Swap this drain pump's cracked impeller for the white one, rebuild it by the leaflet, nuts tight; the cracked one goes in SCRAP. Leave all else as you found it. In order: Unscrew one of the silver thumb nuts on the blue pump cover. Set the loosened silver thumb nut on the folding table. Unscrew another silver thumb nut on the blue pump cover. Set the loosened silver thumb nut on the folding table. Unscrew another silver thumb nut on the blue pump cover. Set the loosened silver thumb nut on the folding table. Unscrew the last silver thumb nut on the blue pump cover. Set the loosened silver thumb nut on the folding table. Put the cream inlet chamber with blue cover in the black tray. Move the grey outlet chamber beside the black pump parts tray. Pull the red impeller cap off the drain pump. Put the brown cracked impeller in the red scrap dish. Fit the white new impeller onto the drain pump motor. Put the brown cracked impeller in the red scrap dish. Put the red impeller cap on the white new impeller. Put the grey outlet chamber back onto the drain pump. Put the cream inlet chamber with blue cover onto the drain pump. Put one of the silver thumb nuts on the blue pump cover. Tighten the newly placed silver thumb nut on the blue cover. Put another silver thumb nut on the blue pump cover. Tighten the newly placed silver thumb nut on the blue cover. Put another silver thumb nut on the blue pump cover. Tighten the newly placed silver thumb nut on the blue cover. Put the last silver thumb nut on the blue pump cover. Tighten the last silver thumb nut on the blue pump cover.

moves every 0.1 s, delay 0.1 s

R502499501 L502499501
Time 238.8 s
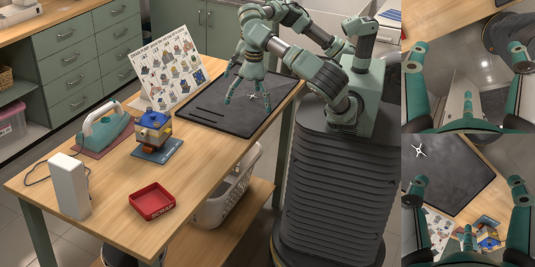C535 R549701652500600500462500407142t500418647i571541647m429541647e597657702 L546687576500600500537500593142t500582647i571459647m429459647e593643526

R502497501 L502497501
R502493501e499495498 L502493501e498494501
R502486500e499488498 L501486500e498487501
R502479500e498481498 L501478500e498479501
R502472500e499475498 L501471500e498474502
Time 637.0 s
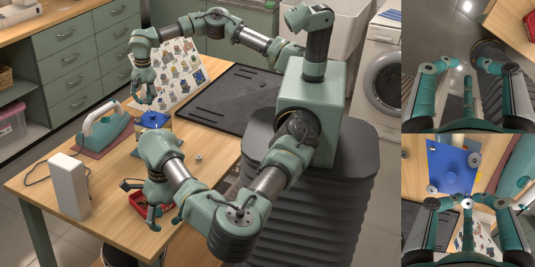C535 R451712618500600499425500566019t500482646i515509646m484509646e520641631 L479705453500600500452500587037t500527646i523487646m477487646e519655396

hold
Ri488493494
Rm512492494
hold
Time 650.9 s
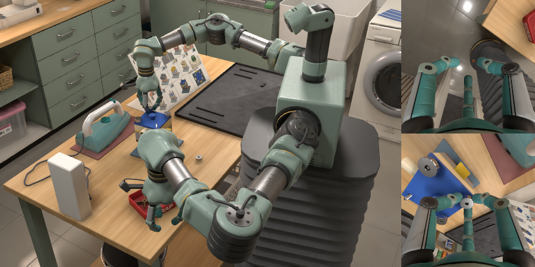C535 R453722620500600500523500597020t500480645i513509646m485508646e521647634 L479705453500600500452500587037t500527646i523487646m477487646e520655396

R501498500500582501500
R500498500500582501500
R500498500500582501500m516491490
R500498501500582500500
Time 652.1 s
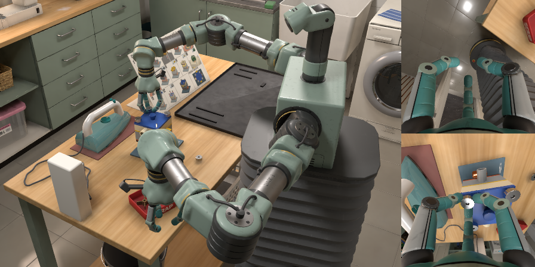C535 R453722619500600499531499405020t500481646i514510646m485509646e521649635 L479705453500600500452500587037t500527646i523487646m477487646e519655396

R500498503500582500500
R501498503500582500500t499509496i483489490m515491492
R501498503500582500500
R501498503500580500500
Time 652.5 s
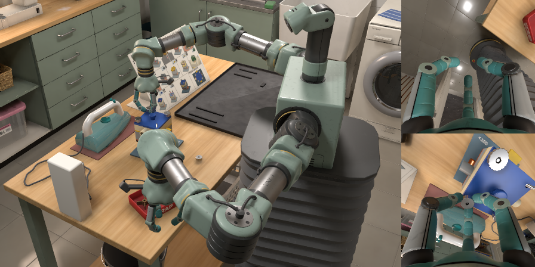C535 R453722619500600499448499415019t500481646i514510646m486509646e521650635 L479705453500600500452500587037t500527646i523487646m477487646e519655396

R501498503500570500500
R502498503500556500500t500507497i487493493m511493495
R502498502501536500500t500503499i495498498m504498498
Rt500499500i500501500m499501500
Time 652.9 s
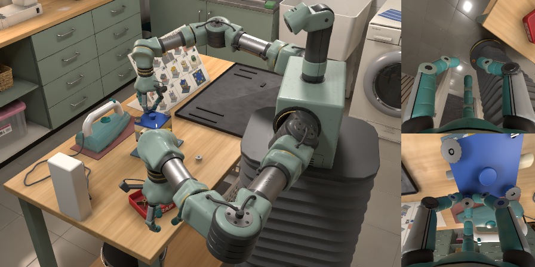C535 R453722619500600499404500470020t500480646i515509647m486509646e521651635 L479705453500600500452500587037t500527646i523487646m477487646e519655396

Rt500498500i501501500m498501500
R502499502500501501500t500497500i502501500m497501500
R502499501500490501500t500496500i503502500m496501500
R502499501500475500500i506503499m494502500
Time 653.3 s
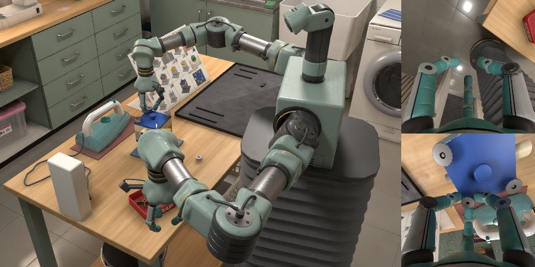C535 R453722619500600500402500481026t500477646i518511647m484511646e521651635 L479705453500600500452500588037t500527646i523487646m477487646e519655396

R502499501500455500500m495502500
R502499500500438500500
R502499500500427500500i501500500
R502499500500421500500
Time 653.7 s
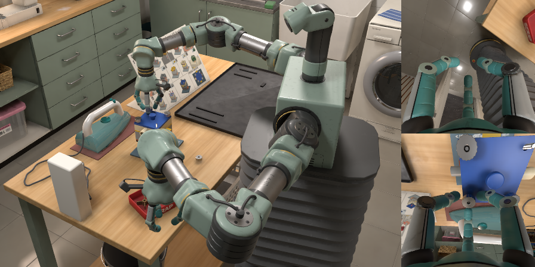C535 R453722620500600500421500439035t500475646i523513646m478513646e521650635 L479705453500600500452500587037t500527646i523487646m477487646e519655396

R502499500500419500500m499500500
R502500501500418501500i502500501
R501498501500418501500
R502499501500418501500
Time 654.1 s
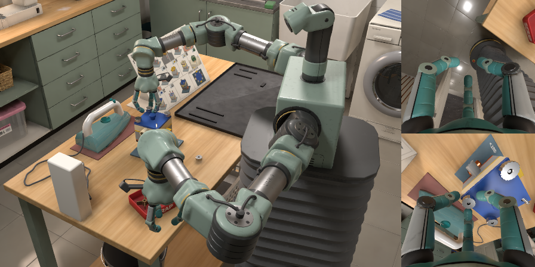C535 R453722619500600499494499400035t500475646i522513647m478513646e521650635 L479705453500600500452500587037t500527646i523487646m477487646e520655396

R502498501501419500500
R502499500501419500500
R502499500500418500500
R502499500500418500500
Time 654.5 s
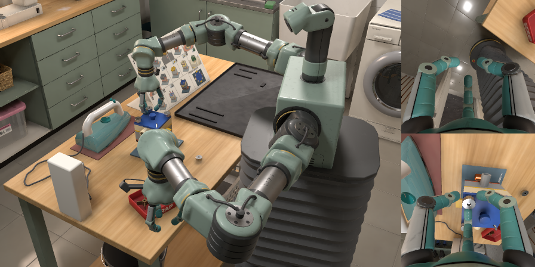C535 R453722620500600500572500430036t500475646i523513647m477513646e521649634 L479705453500600500452500587037t500527646i523487646m477487646e519655396

R502499501500418501500
R502499501500418501500
R502500501500418500500
R502499501500418500500
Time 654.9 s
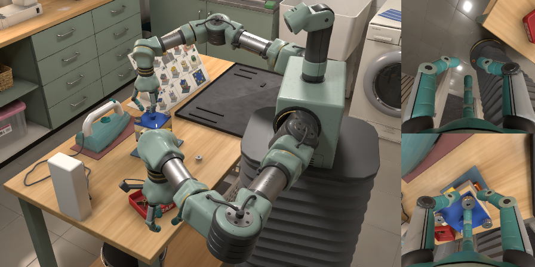C535 R453722620500600500600500509035t500475646i523513647m478512646e521648634 L479705453500600500452500587037t500527646i523487646m477487646e519655396

R501498500500418500500
R502498500500418501500
R502499500500418501500
R502499501500418501500
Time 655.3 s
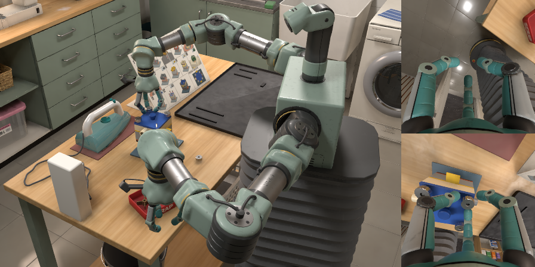C535 R453722619500600500557500582035t500475646i523513647m478513646e521647634 L479705453500600500452500587037t500527646i523487646m477487646e519655396

R502499501500419500500
R501498501500419500500
R501498500500418500500
R501498500500420501500t500503501i496498500m503499501
